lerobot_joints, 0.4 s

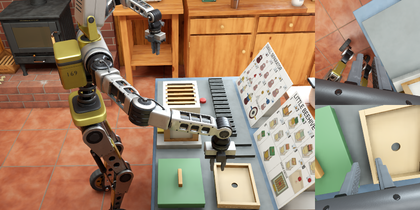R joints 87 78 -104 61 -82 76 -88, 388 -615 930, -1 1 -100, 94 -35 -1, 30. L joints 116 42 -112 112 -74 79 95, 400 160 1053, 0 0 -100, 50 -86 0, 18. Torso joints 464. Base. Camera -65 -1314 1877, 24 75 -61, 95 -32 -4
{"right_j1.pos": 87.5, "right_j2.pos": 77.9, "right_j3.pos": -104.2, "right_j4.pos": 60.6, "right_j5.pos": -81.9, "right_j6.pos": 75.7, "right_j7.pos": -88.2, "right_grip.pos": 27, "left_j1.pos": 115.6, "left_j2.pos": 42.3, "left_j3.pos": -112.4, "left_j4.pos": 112.5, "left_j5.pos": -74.1, "left_j6.pos": 79.0, "left_j7.pos": 95.0, "left_grip.pos": 16, "t1.pos": 464.3, "forward.pos": 0.0, "left.pos": 0.0, "turn_left.pos": 0.0}

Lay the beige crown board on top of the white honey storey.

{"right_j1.pos": 78.4, "right_j2.pos": 73.3, "right_j3.pos": -105.0, "right_j4.pos": 52.6, "right_j5.pos": -75.7, "right_j6.pos": 67.3, "right_j7.pos": -90.9, "right_grip.pos": 27, "left_j1.pos": 115.6, "left_j2.pos": 42.3, "left_j3.pos": -112.4, "left_j4.pos": 112.5, "left_j5.pos": -74.1, "left_j6.pos": 79.0, "left_j7.pos": 95.0, "left_grip.pos": 16, "t1.pos": 464.3, "forward.pos": 0.0, "left.pos": 0.1, "turn_left.pos": 0.0}
